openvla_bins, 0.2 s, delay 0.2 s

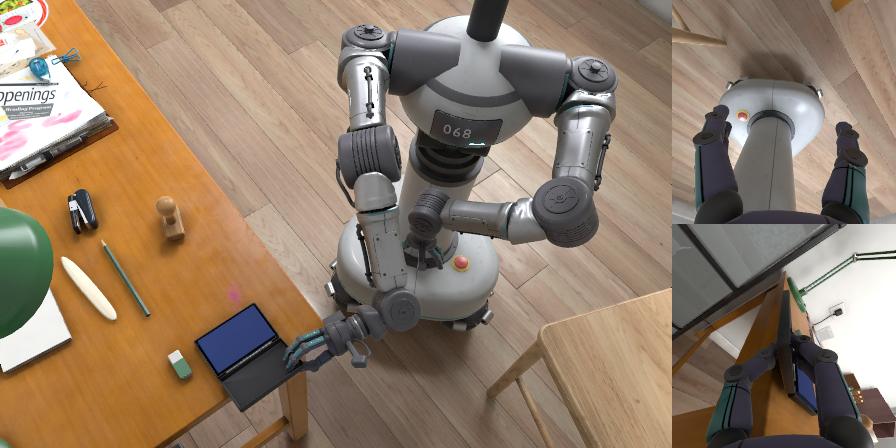R -62 199 856, -88 45 -16, -27 -74 -62, 0, tips 0 -6 96, 8 4 97, -8 4 96. L 156 67 1173, -3 52 86, -98 -16 6, 83, tips 0 50 96, 8 -49 97, -8 -49 97. Camera 1577, 3 -52 -86

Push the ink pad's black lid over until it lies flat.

126 123 125 104 143 118 0 128 128 128 128 128 128 128 128 128 128 128 128 128 128 128 255 128 128 128 128 128 128 128 128 128
